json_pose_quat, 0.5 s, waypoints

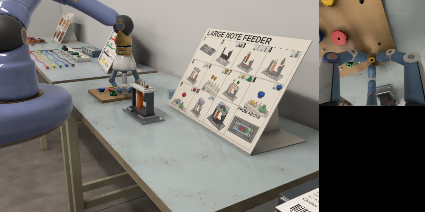R 451 100 19, 0 0 -100, 58 -82 0, 22, tips 0 -19 133, 16 9 133, -16 10 132. Base. Camera 10 -937 340, 47 82 -32, 87 -49 1
{"arm": {"position": [0.451, 0.100, 0.019], "rotation": [0.001, -0.953, -0.304, 0.001], "gripper": 0.022, "thumb": [0.000, -0.019, 0.133], "index": [0.016, 0.009, 0.133], "middle": [-0.016, 0.010, 0.132]}, "base": [0.000, 0.000, 0.000]}

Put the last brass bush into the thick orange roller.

{"arm": {"position": [0.451, 0.100, 0.018], "rotation": [0.001, -0.953, -0.304, 0.000], "gripper": 0.013, "thumb": [0.000, -0.014, 0.133], "index": [0.013, 0.008, 0.133], "middle": [-0.012, 0.007, 0.132]}}
